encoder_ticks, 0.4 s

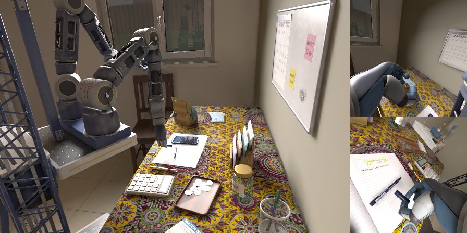R joints -8 55 -4 131 128 -24 19, 482 -192 42, 17 0 -99, -74 -67 -12, 3, tips 15 25 91, 16 44 92, 5 37 56, -9 35 50. L joints -26 8 -33 145 -54 -53 95, 608 16 402, 22 -84 -49, -97 -21 -7, 14, tips 14 -20 90, 14 -58 91, 5 -37 62, -9 -34 56. Torso joints 596. Camera -190 -968 612, 65 67 -37, 70 -72 -7
1956,2677,2001,3538,3505,1775,2259,3,15,25,91,16,44,92,5,37,56,-9,35,50,1750,2134,1675,3701,1434,1441,3125,14,14,-20,90,14,-58,91,5,-37,62,-9,-34,56,596

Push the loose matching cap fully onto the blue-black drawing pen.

2037,2609,1912,3616,3340,1958,2113,0,15,27,89,16,42,91,5,37,56,-9,34,50,1700,2280,1700,3700,1475,1349,2970,14,14,-20,91,14,-58,91,5,-37,62,-9,-34,56,597
